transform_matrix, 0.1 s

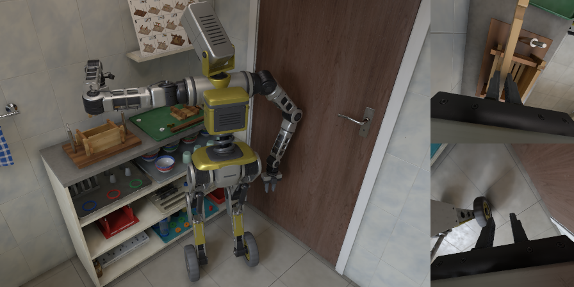R 81 -330 465, 0 0 -100, 0 -100 0, 30. L 314 519 1014, 0 0 -100, -87 -48 1, 11. Base. Camera -1228 371 1743, 81 -23 -55, -27 -96 0
right matrix: 1.000 0.000 0.002 0.081 0.000 -1.000 -0.001 -0.330 0.002 0.001 -1.000 0.465; gripper: 0.030
left matrix: 0.484 -0.875 -0.004 0.314 -0.875 -0.484 -0.003 0.519 0.001 0.005 -1.000 1.014; gripper: 0.011
base: 0.000 0.000 0.000

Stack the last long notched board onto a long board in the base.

right matrix: 1.000 0.000 0.002 0.081 0.000 -1.000 -0.001 -0.330 0.002 0.001 -1.000 0.466
left matrix: 0.446 -0.895 -0.004 0.304 -0.895 -0.446 -0.001 0.564 -0.001 0.004 -1.000 0.991; gripper: 0.000
